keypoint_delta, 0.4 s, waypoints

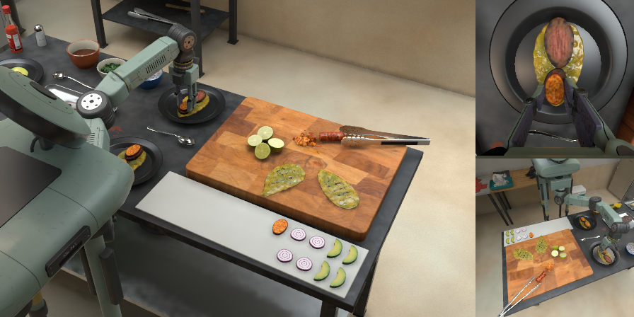R -166 1189 1649, 0 100 0, 90 0 -45, 33. Base. Camera 1228, 1 66 75, 100 -1 0

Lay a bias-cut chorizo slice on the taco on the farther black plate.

R500500500492500504509500496
